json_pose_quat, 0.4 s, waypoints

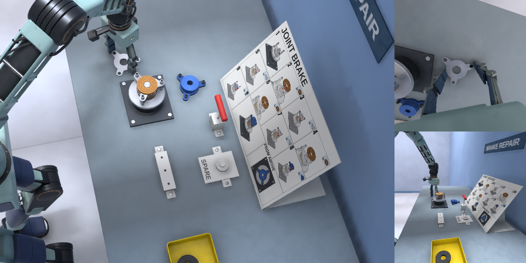R 443 324 839, 0 0 -100, -50 87 0, 79. Base. Camera 278 -641 2384, 19 39 -90, 96 -25 9
{"arm": {"position": [0.443, 0.324, 0.839], "rotation": [0.002, -0.258, 0.966, 0.002], "gripper": 0.079}, "base": [0.000, 0.000, 0.000]}

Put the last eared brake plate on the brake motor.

{"arm": {"position": [0.447, 0.311, 0.934], "rotation": [0.003, -0.258, 0.966, 0.002], "gripper": 0.068}}
